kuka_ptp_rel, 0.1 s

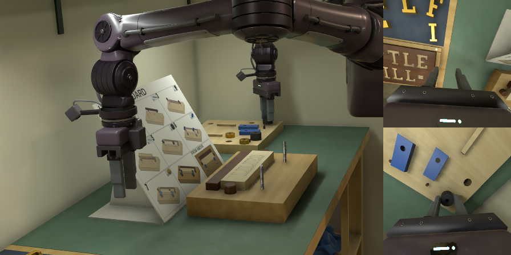R joints 113 72 -132 68 -73 14 -132, 444 -586 59, 0 0 -100, 61 -79 0, 33. L joints 119 57 -126 82 -81 16 111, 516 419 146, 0 0 -100, 0 -100 0, 42. Torso joints 749. Base. Camera 31 1461 514, 31 -92 -22, -95 -30 -6

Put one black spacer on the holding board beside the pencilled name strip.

R: PTP_REL {A1 1.08, A2 0.45, A3 0.33, A4 0.82, A5 -1.22, A6 -0.60, A7 0.12}
R: GRIP(0.0)
